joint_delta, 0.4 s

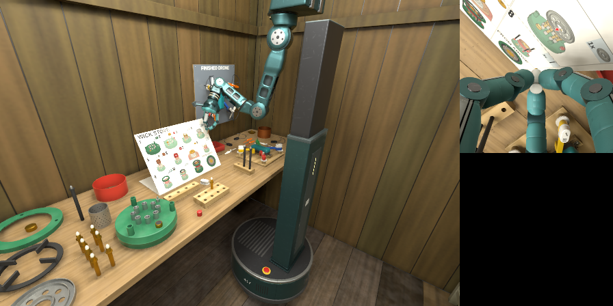R joints -17 7 118 46 -109 106, 384 180 1015, 14 10 -99, 34 -94 -4, 8, tips 0 -12 152, 10 6 152, -11 7 152. Torso joints 822. Base. Camera -443 964 1352, 59 -70 -40, -76 -65 1

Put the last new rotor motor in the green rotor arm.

R704436605509497499492t500505498i493496496m507496496 B500500500
